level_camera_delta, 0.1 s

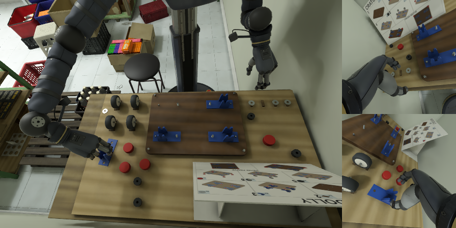R -332 600 218, 1 100 0, 97 -1 -24, 63, tips 15 8 125, 21 86 125, 4 86 126, -9 33 67, -19 34 61. L 280 575 479, 0 100 2, -27 -2 96, 63, tips 15 -8 124, 21 -85 125, 4 -86 125, -9 -33 67, -20 -34 61. Camera 1548, -9 86 50, 99 11 0

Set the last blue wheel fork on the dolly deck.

R489506499500496501501t500500500r500500500l501500500 L500500500500500500501t500501500i500500500m500500500r500500500l501500500
